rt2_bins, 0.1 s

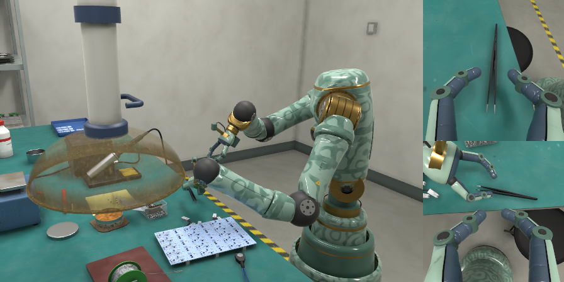R 400 205 108, 45 46 -77, 70 -71 -1, 13, tips 0 -12 96, 0 12 97. L 441 254 36, 41 -68 -61, -86 -51 0, 24, tips 0 18 96, 0 -16 97. Camera 154 1173 481, 24 -92 -30, -97 -25 1

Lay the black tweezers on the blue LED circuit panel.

0 128 128 128 128 128 128 214 128 128 128 128 128 128 129 125 128 129 129 126 218 128 127 128 128 127 128
